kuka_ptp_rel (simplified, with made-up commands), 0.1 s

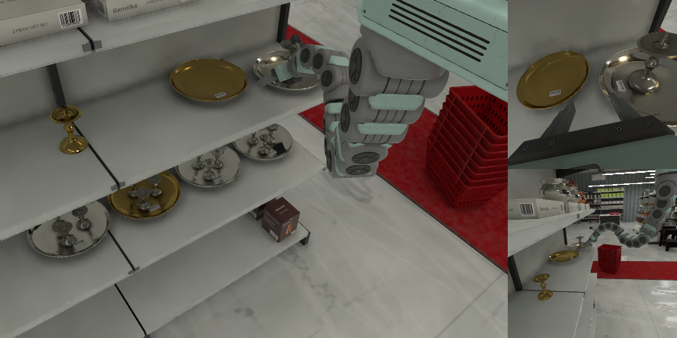R joints 35 8 5 27 34 -30 158, 700 -269 78, 72 0 -69, 1 -100 0, 77. Torso joints 426. Base. Camera -244 626 882, 54 -49 -69, -62 -78 8

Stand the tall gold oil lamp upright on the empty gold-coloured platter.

PTP_REL {A1 -1.56, A2 -0.31, A3 -0.57, A4 0.41, A5 -0.88, A6 -0.32, A7 -0.23}
